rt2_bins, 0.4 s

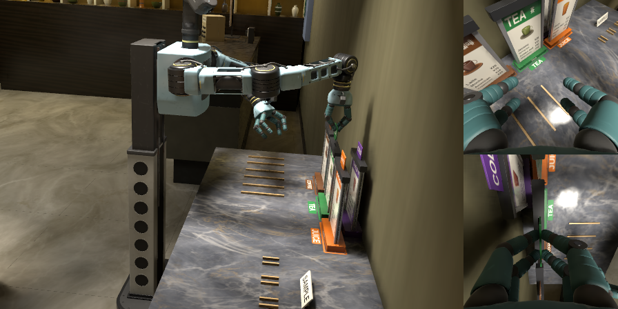R 605 -119 319, 0 0 -100, -100 1 0, 0, tips 18 -7 130, 19 7 130, -19 7 131, -19 -7 131. L 394 -2 240, 52 -48 -71, -68 -73 0, 63, tips 18 40 124, 19 -40 124, -19 -40 123, -19 40 124. Base. Camera 374 -1791 782, -8 94 -34, 99 10 5

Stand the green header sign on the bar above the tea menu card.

0 130 123 119 129 131 128 255 128 128 128 128 128 128 128 128 128 128 128 128 128 128 128 128 128 128 112 128 128 128 128 128 128 128 128 128 128 128 128 128 128 128
